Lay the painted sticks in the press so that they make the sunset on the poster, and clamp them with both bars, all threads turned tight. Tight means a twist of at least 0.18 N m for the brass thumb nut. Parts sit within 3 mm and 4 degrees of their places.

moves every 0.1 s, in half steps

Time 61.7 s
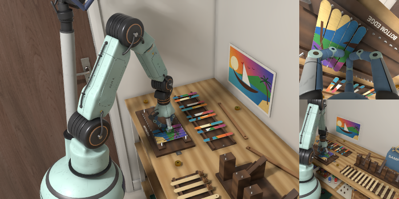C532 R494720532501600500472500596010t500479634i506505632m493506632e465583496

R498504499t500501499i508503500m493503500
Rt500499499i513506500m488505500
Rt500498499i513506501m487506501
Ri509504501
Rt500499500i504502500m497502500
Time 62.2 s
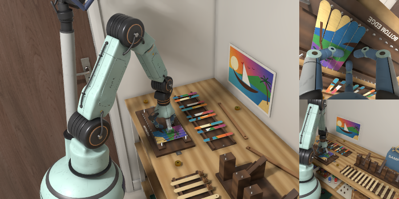C532 R493721531501600500472500596029t500477632i519511633m481511632e466584497

R502496501
R502480504
R504466511
R517466540
R528476573
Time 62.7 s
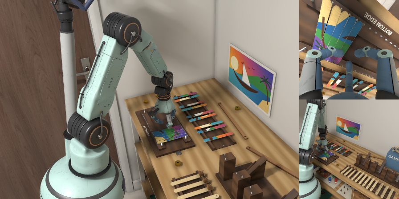C532 R495715535501600500472500596031t500477633i520512632m480512632e463582496

R536488592i499500500
R538496599
R538500596
R538502599
R538502599
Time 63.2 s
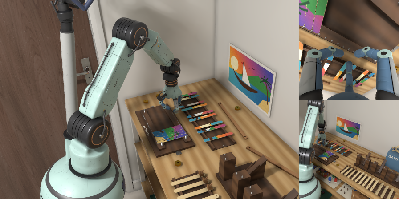C532 R505713562500600500472500596030t500477633i519512632m480512632e469592509

R538502599
R539502597
R539500597
R539500597
R538502599
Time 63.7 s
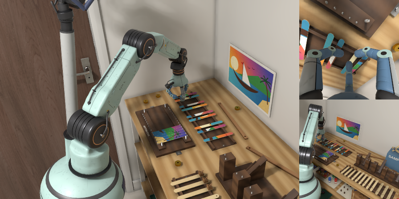C532 R516713588500600499472501596030t500477633i519512632m480512632e474610525

R538506596
R536512589
R524526559
R510534529
R505522509
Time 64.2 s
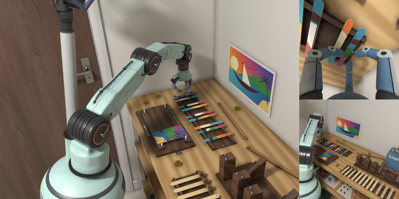C532 R523718606500600499472501596030t500477633i519512632m480512632e477634537

hold
hold
hold
hold
R499510502
